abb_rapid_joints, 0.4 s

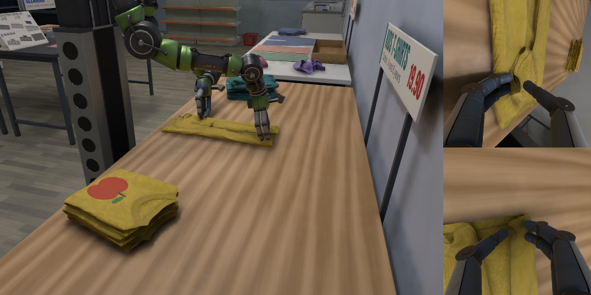R joints -22 15 66 16 -61 101, 578 -57 30, 27 -33 -90, -4 -94 33, 26, tips 0 -24 145, 12 19 146, -12 19 146. L joints 12 -19 82 82 -96 53, 298 55 38, 13 -71 -69, -8 -70 71, 19, tips 0 19 145, 12 -16 146, -12 -18 146. Torso joints 757. Base. Camera 741 -1092 504, -27 85 -45, 95 30 0
T_ROB_R: MoveAbsJ [-21.7,14.8,66.3,15.7,-60.8,100.5], vmax, fine, tool0;
T_ROB_R: g_MoveTo 25.7;
T_ROB_R: Set_thumb [0.0,-23.5,144.9];
T_ROB_R: Set_index [11.5,19.4,146.0];
T_ROB_R: Set_middle [-11.5,19.2,146.2];
T_ROB_L: MoveAbsJ [12.2,-19.5,82.3,81.8,-96.4,53.2], vmax, fine, tool0;
T_ROB_L: g_MoveTo 18.6;
T_ROB_L: Set_thumb [0.0,18.7,145.1];
T_ROB_L: Set_index [11.5,-16.3,146.3];
T_ROB_L: Set_middle [-11.5,-17.7,146.4];
Set_torso [756.9];
Set_base [0.0,0.0,0.0];

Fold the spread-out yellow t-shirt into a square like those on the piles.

T_ROB_R: MoveAbsJ [-22.6,14.9,68.0,15.1,-62.3,102.0], vmax, fine, tool0;
T_ROB_R: g_MoveTo 36.2;
T_ROB_R: Set_thumb [0.0,-26.8,145.3];
T_ROB_R: Set_index [11.5,26.8,146.4];
T_ROB_R: Set_middle [-11.5,26.2,147.2];
T_ROB_L: MoveAbsJ [12.5,-22.0,89.6,76.9,-94.6,57.5], vmax, fine, tool0;
T_ROB_L: g_MoveTo 27.2;
T_ROB_L: Set_thumb [0.0,22.7,145.1];
T_ROB_L: Set_index [11.5,-21.3,146.3];
T_ROB_L: Set_middle [-11.5,-21.8,146.5];
